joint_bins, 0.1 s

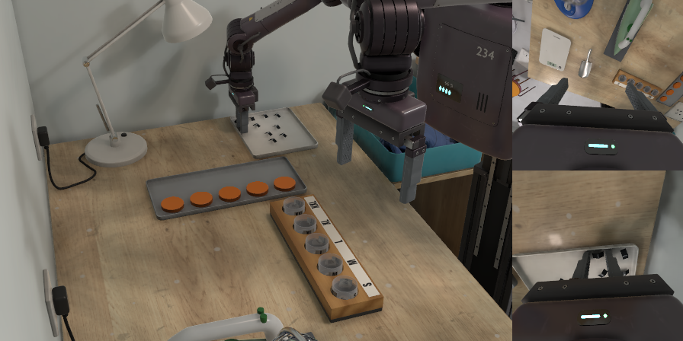R joints 87 105 -126 66 -53 16 75, 152 -722 817, 0 0 -100, -32 -95 0, 29. L joints 144 6 -146 64 -84 67 122, 558 179 1269, 0 0 -100, 0 -100 0, 110. Torso joints 765. Base. Camera 1148 722 1774, -49 -68 -53, -81 59 -1

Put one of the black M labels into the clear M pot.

128 128 128 128 128 128 128 67 128 128 128 128 128 128 128 255 128 128 128 128
